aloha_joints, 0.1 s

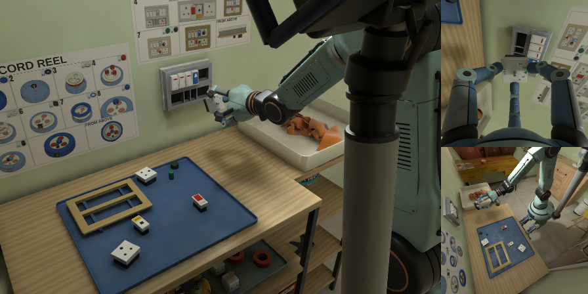R joints 7 -1 127 -17 -29 36, 563 -31 225, 94 3 -34, 32 -37 87, 40, tips 0 -31 146, 27 17 146, -19 11 144. Torso joints 149. Base. Camera -199 530 663, 68 -51 -53, -59 -81 1
[0.114, -0.021, 2.218, -0.292, -0.499, 0.623, 0.28, 0.000, -0.031, 0.146, 0.027, 0.017, 0.146, -0.019, 0.011, 0.144, 0.149, 0.000, 0.000, 0.000]

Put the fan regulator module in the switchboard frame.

[0.198, 0.160, 2.104, -0.275, -0.782, 0.688, 0.18, 0.000, -0.010, 0.138, 0.004, -0.005, 0.132, -0.003, 0.003, 0.137, 0.149, 0.000, 0.000, 0.000]
